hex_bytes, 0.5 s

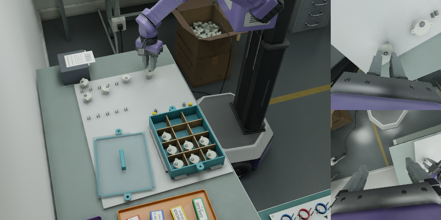R 32 762 1395, 0 100 0, 20 0 -98, 94. L -52 970 1148, 0 100 0, -89 0 46, 22. Base. Camera 1036, 1 73 68, 100 -1 0

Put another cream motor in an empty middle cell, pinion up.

8008008008008008000007FF8028D7800800800C30800800800
